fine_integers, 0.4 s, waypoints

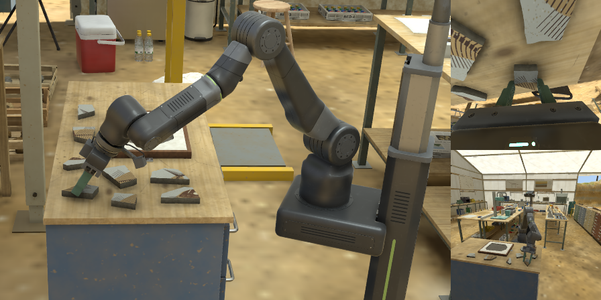R 590 464 932, 50 10 -86, -20 98 0, 46. Base. Camera -173 1927 1770, 24 -88 -41, -95 -29 6
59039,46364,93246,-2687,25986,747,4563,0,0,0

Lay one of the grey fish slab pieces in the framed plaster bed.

58965,45741,95432,-2746,25991,747,3502,-1,7,1
